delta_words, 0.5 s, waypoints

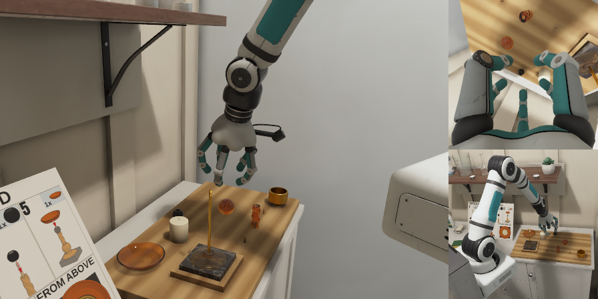R 16 316 828, -13 95 30, -82 7 -57, 67, tips 0 -42 147, 39 -12 147, 24 33 147, -24 33 147, -39 -13 147. Camera 502, 1 30 95, 100 -4 0

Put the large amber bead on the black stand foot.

R right 6 down 56 away 64 tipnear 3 cw 20 tipleft 15 open 1t500500500i500500500m500500500r500500500l500500500
